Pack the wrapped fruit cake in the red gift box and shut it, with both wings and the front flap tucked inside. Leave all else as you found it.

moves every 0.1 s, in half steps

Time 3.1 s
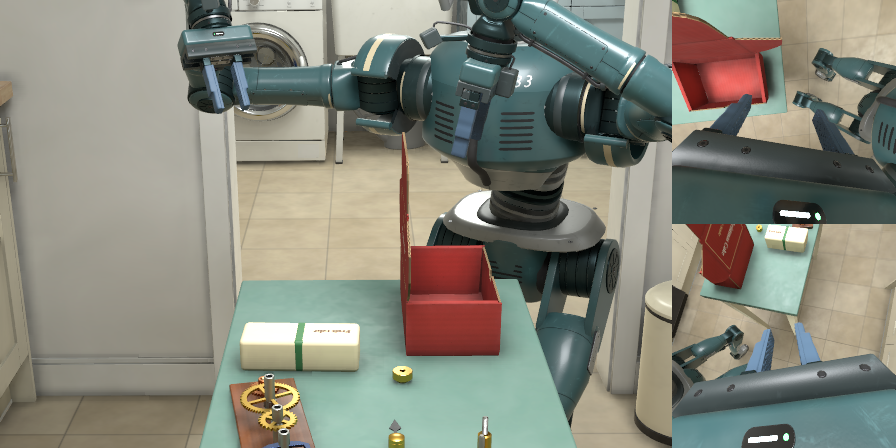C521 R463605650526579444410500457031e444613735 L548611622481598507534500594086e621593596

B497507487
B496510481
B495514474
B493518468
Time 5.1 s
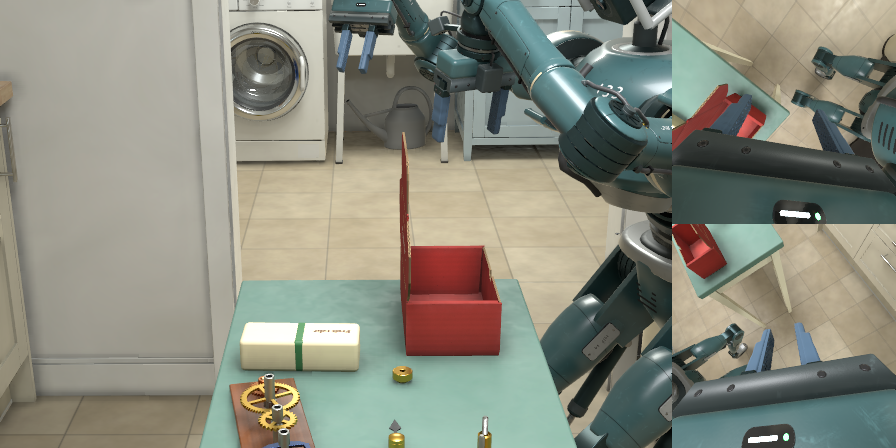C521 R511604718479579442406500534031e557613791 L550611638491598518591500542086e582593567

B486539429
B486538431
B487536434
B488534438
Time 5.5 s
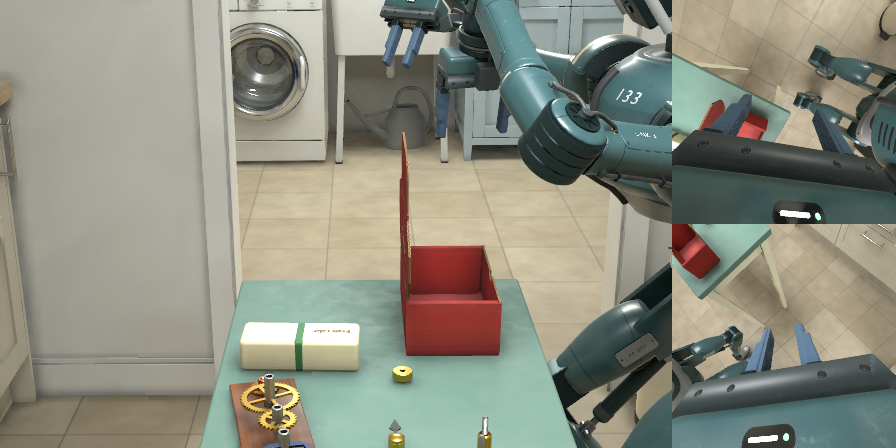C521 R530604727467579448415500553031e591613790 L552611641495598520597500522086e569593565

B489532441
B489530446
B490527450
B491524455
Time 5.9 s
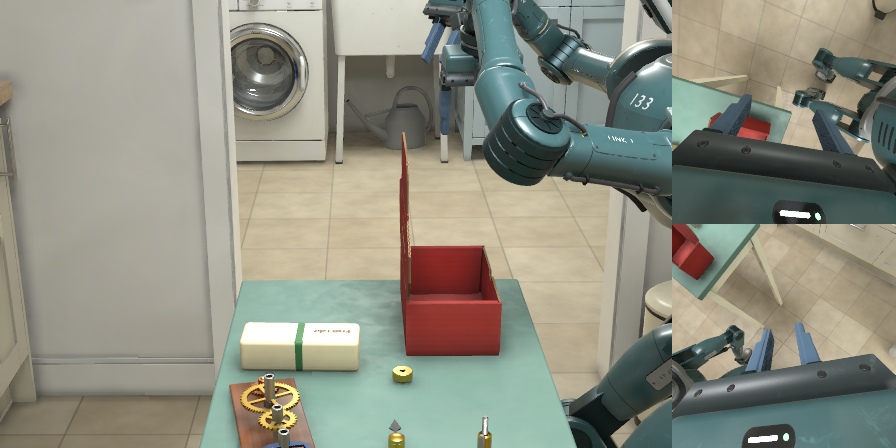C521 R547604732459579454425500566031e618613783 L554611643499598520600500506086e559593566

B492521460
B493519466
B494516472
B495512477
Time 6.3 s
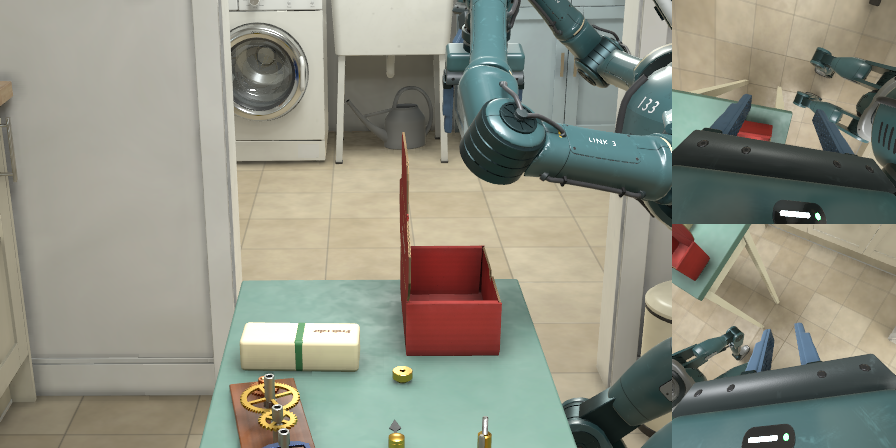C521 R558604733454579459432500574031e634613777 L556611644501598520600500495086e552593567

B496508483
B497505490
hold
B498504498
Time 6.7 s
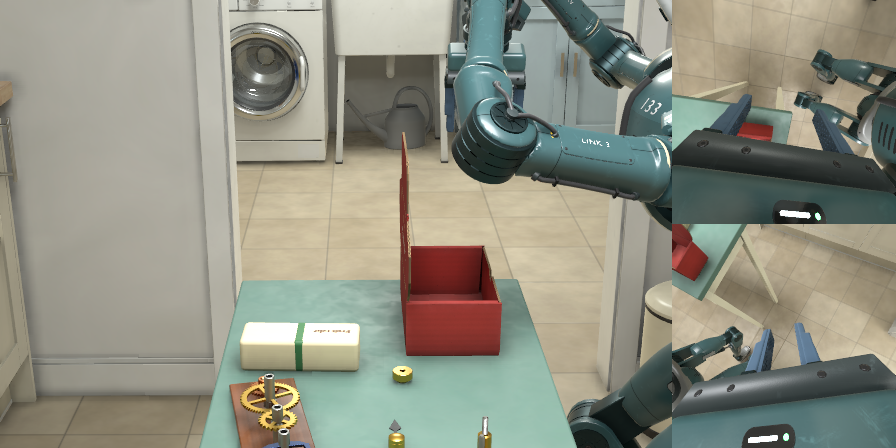C521 R562604734453579460435500576031e639613775 L557611645502598520600500492086e551593568

B494508495
B490514490
B486520487
B482526484
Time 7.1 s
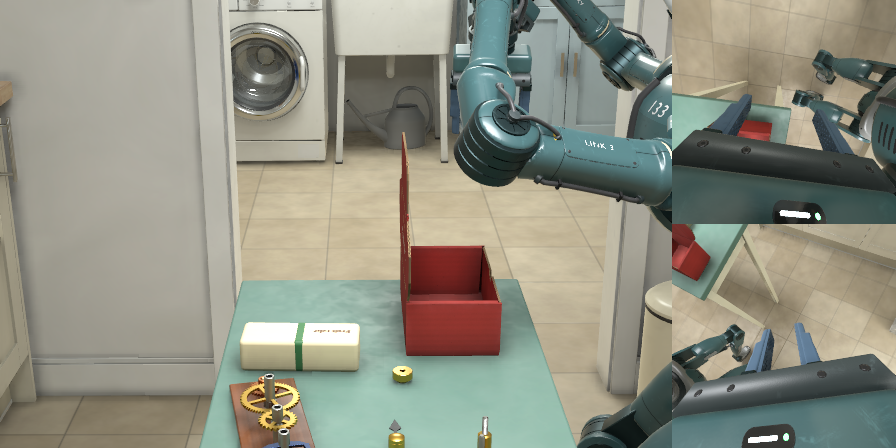C521 R567605730452579461437500578031e644613769 L559611641502598520599500490086e551593564

B479530481
B477533479
B476535478
B475537476
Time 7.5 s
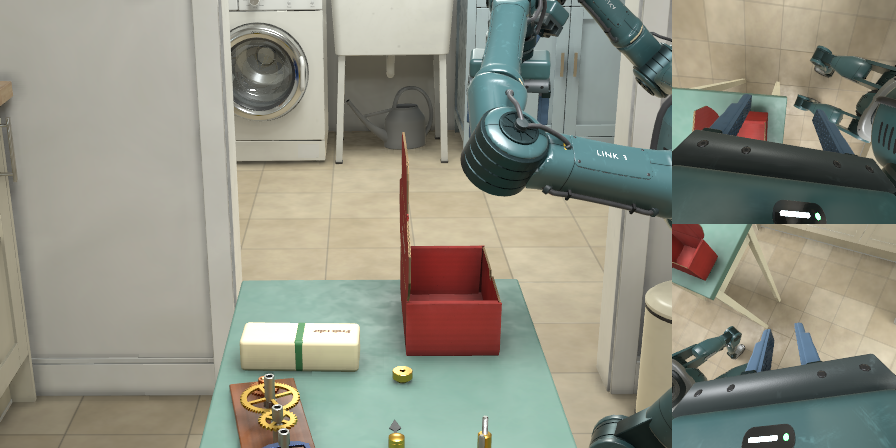C521 R578605719450579464442500581031e658613753 L565611631503598520599500484086e552593554

B474537476
B474537476
B475536477
B477534479
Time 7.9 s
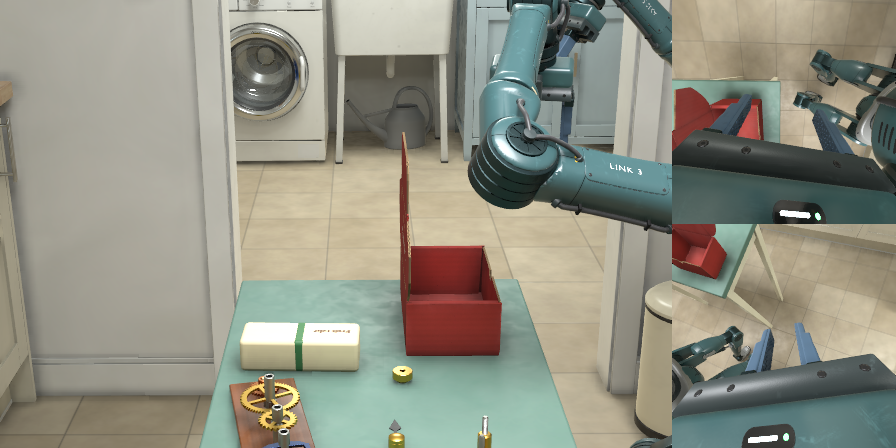C521 R590604706447579468448500585031e672613734 L571611619505598520597500477086e553593543

B479530481
B482527483
B485522486
B488517489
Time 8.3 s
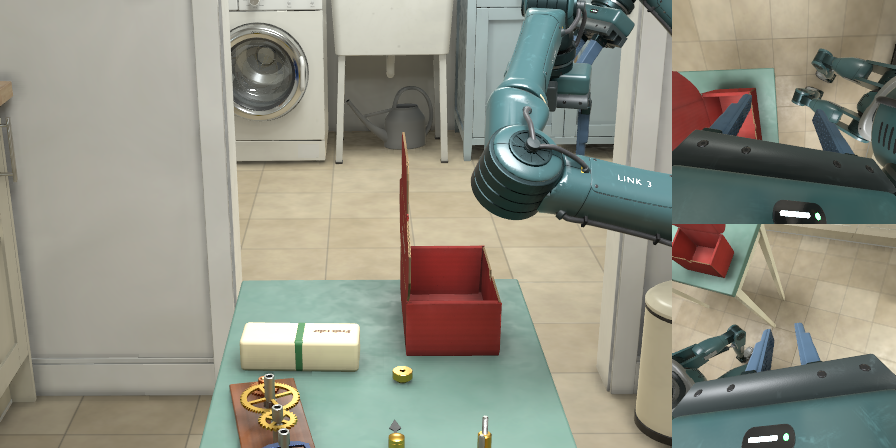C521 R598604695446579471452500588031e681613720 L574611609506598520596500472086e553593535

B492511492
B496505496
hold
hold
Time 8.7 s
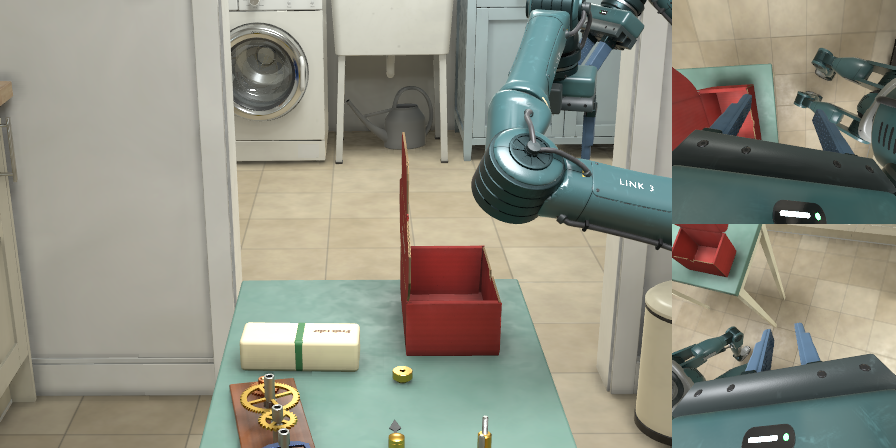C521 R600605693446579471453500588031e684613716 L575611607506598520596500470086e553593533

hold
hold
L482478499497490499500e508472492
L464454498495478498500e518442486
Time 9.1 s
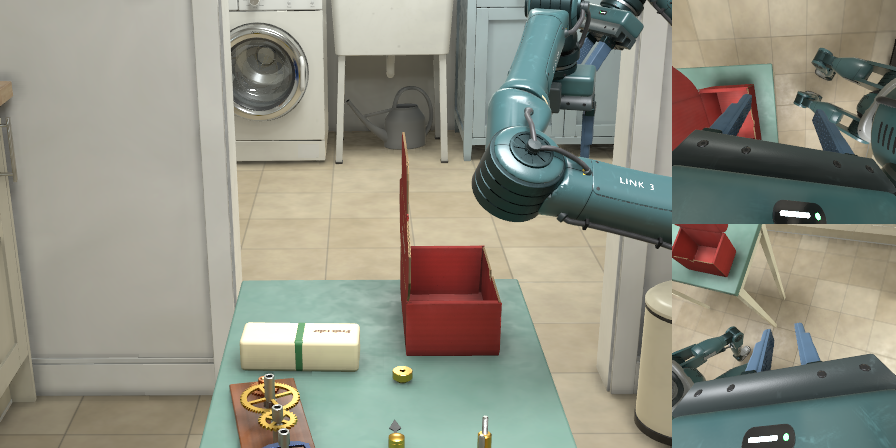C521 R600605693446579471453500588031e684613716 L574609607506598519596500473086e553591533

L444438491494468496500e527424477
L430432484492462497500e534422477
L421434477493460499500e538426477
L418440472493460499500e540432481
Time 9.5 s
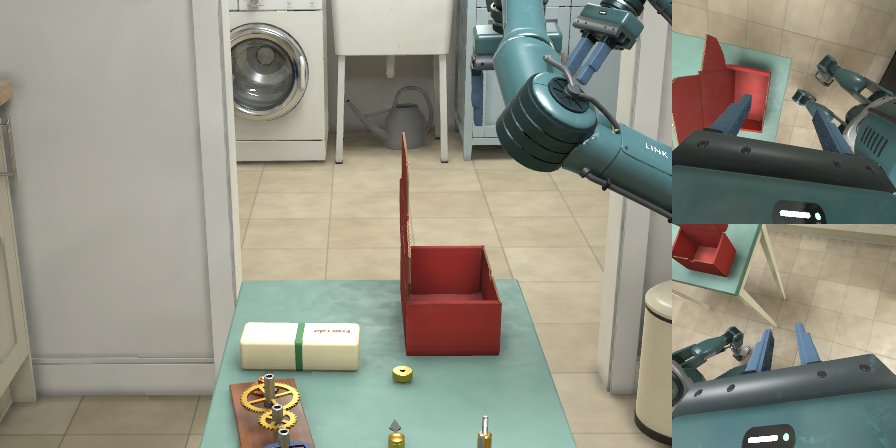C521 R600605693446579471453500588031e684613716 L560596604503599515600497499086e560575528

L415450464494460501500e539440484
L413458459494458501500e533454490
L411468453494458502500e526464495
L409476450494458502500e517478499
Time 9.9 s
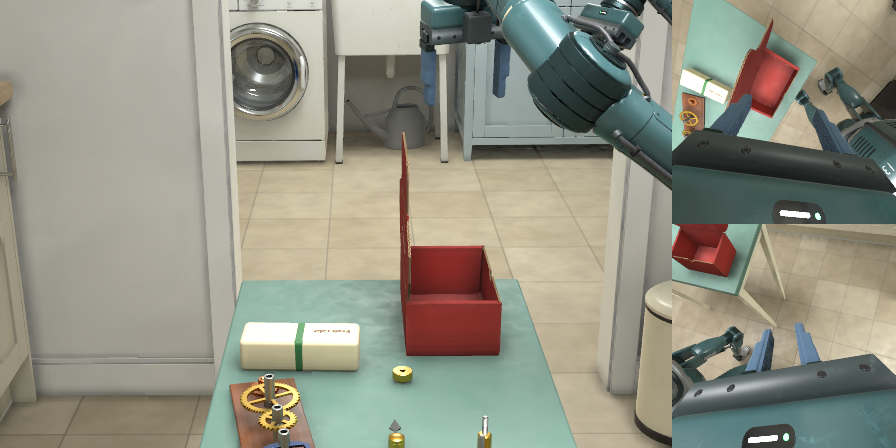C521 R600605693446579471453500588031e684613716 L542586595500599511596497529086e567565526

L409488445495458504500e511486500
L409498445495458504500e509490501
L412508442496458506500
L414518441498456505500
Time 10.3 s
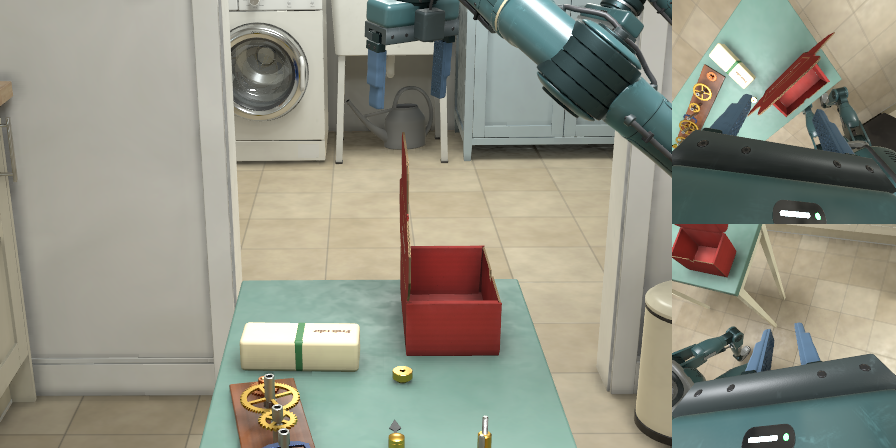C521 R600604693446579471453500588031e684613716 L523585583494600507582501557086e568563526

L418534439498456505500
L422546440499456507500
L433558444499456507500
L441568447501456506500
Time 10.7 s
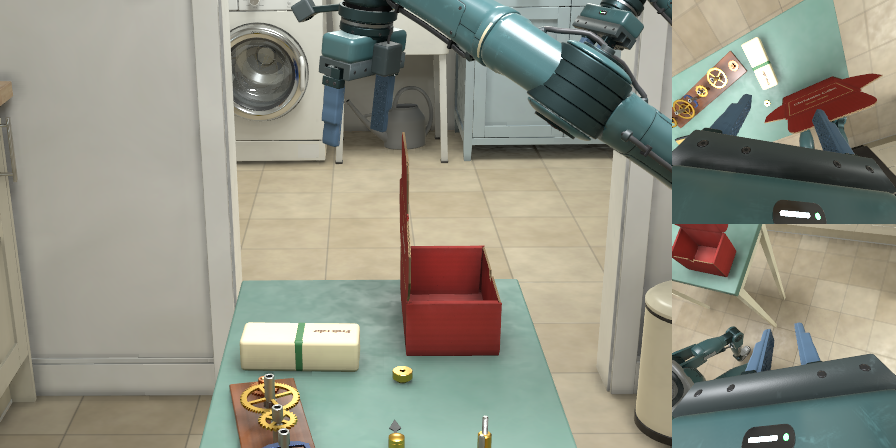C521 R600605693446579471453500588031e684613716 L506594570489599503559504581086e565568522

L452578453502458506500
L460588458505458507500
L472592464505460507500
L481598471505462507500
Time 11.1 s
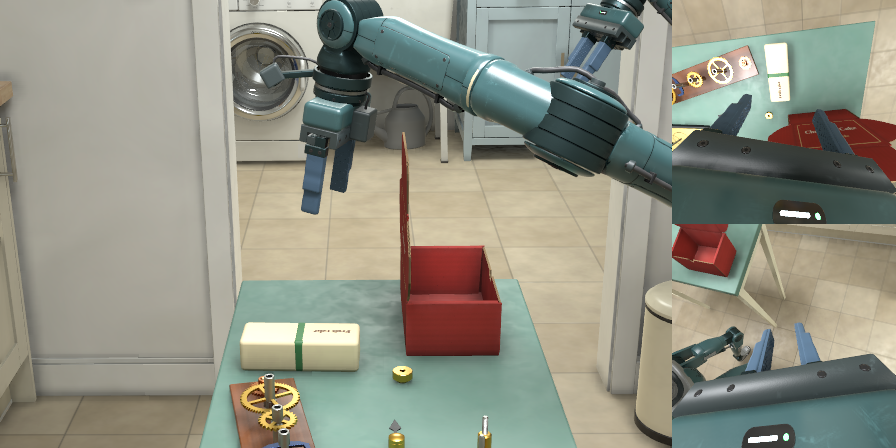C521 R600605693446579471453500588031e684613716 L497612561484599501531504595086e563575513

L491600480504466505500
L497600484506468504500
L502588490506474504500
L504574494503480503500
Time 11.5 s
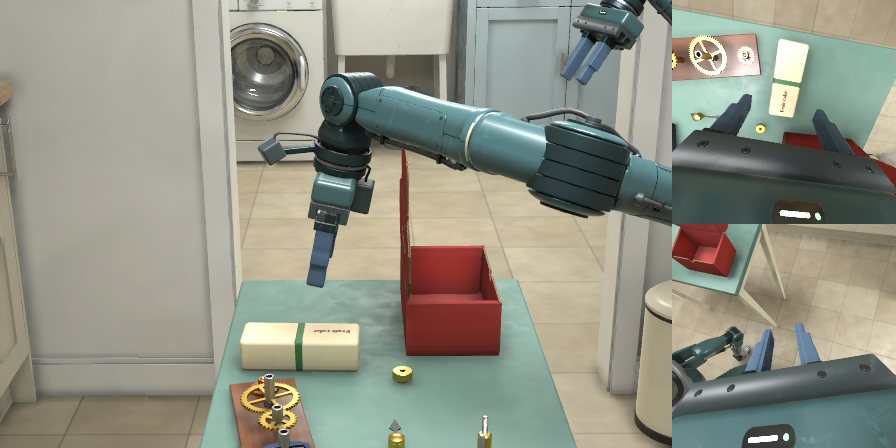C521 R600605693446579471453500588031e684613716 L496633557480598501508501600086e563583505

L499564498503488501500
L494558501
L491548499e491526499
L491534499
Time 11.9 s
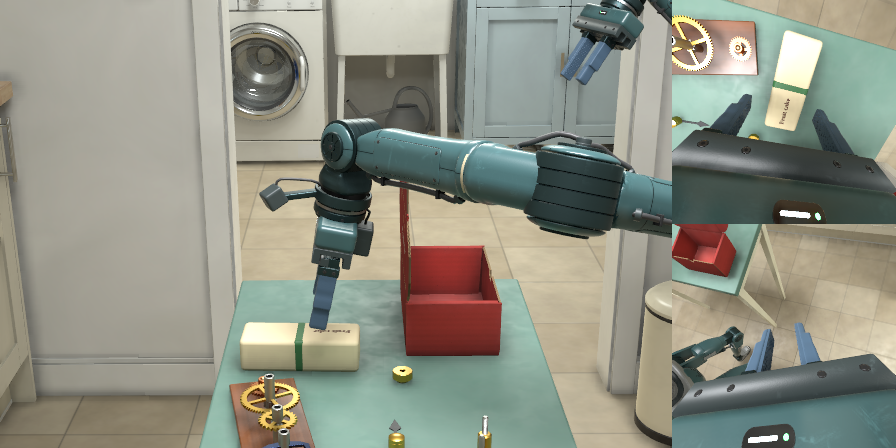C521 R600605693446579471453500588031e684613716 L496646557479598501503500600086e561588504

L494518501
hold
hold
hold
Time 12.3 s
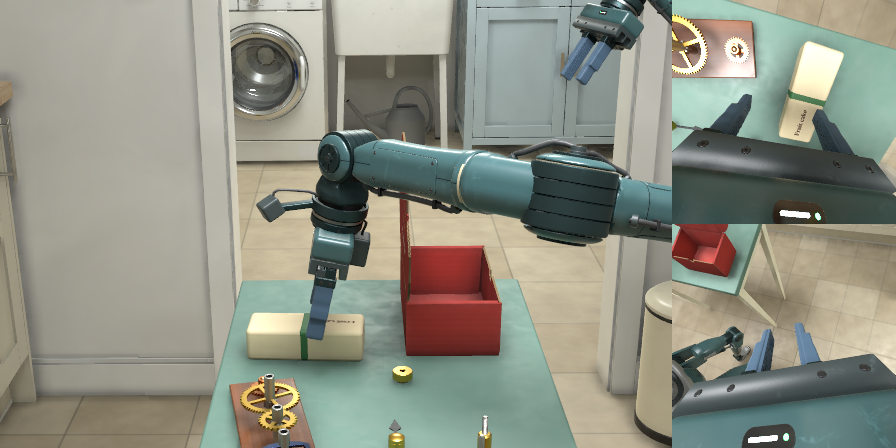C521 R600605693446579471453500588031e684613716 L495648557479598501503500600086e561590504

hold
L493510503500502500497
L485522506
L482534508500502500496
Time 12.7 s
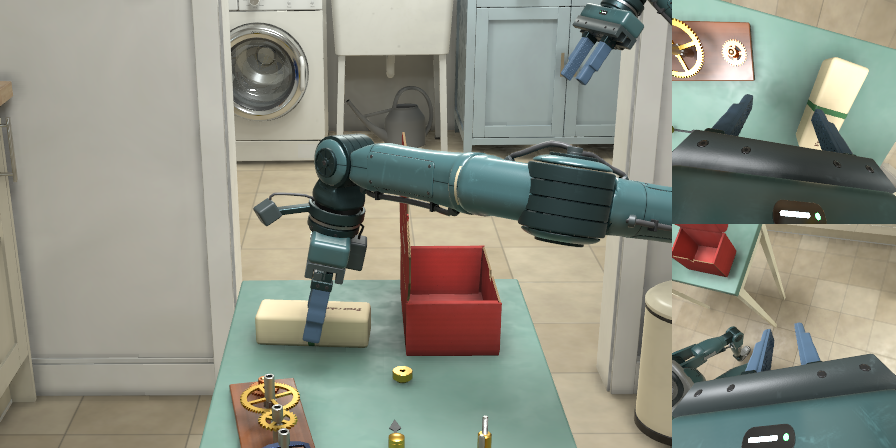C521 R600605693446579471453500588031e684613716 L493650557480598501504500600083e560591505

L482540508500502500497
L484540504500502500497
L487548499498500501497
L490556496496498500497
